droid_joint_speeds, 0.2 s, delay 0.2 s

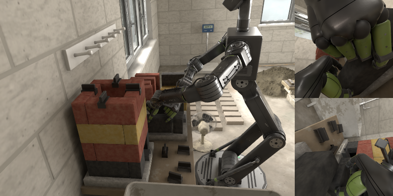R joints 55 -14 -91 75 25 -46 -10, 395 296 142, 58 11 -80, -17 99 1, 32, tips 15 14 125, 16 77 125, 7 45 63, -10 43 56, -22 42 51. L joints 64 70 -89 96 109 -28 -83, 496 313 141, 45 8 -89, -17 99 0, 32, tips 16 -14 125, 15 -77 125, 7 -45 62, -10 -43 56, -22 -42 51. Torso joints 460. Base. Camera 119 1354 813, 31 -84 -44, -95 -31 -7

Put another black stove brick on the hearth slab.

[-0.03, 0.05, -0.01, 0.03, -0.03, 0.02, 0.01, 0.82, 0.000, 0.000, 0.000, 0.000, 0.000, 0.000, 0.000, 0.000, 0.000, 0.000, 0.000, 0.000, 0.000, 0.000, 0.000, -0.01, -0.02, -0.03, 0.03, -0.08, 0.05, 0.08, 0.82, 0.000, 0.000, 0.000, 0.000, 0.000, 0.000, 0.000, 0.000, 0.000, 0.000, 0.000, 0.000, 0.000, 0.000, 0.000, 0.000, 0.000, 0.000, 0.00]
